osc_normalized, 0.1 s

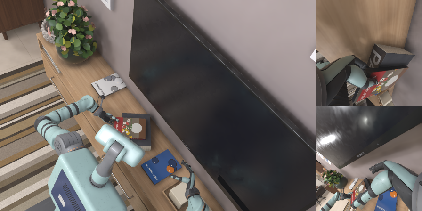R 504 -91 861, -29 95 -9, 95 28 -13, 81, tips 13 -10 103, 18 89 104, 3 90 105. L 484 393 632, 49 -87 12, -6 10 99, 10, tips 13 -25 105, 17 -47 106, 4 -48 105. Camera -53 -442 2176, 42 42 -80, 81 -58 12

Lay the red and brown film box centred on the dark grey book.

[0.000, 0.000, 0.000, 0.000, 0.000, 0.000, -1.00, 0.000, 0.000, 0.000, 0.000, 0.000, 0.000, 0.000, 0.000, 0.000, 0.000, 0.000, 0.000, 0.000, 0.000, 0.000, 0.70, 0.000, 0.000, 0.000, -0.003, -0.006, 0.001, 0.000, 0.000, 0.000]
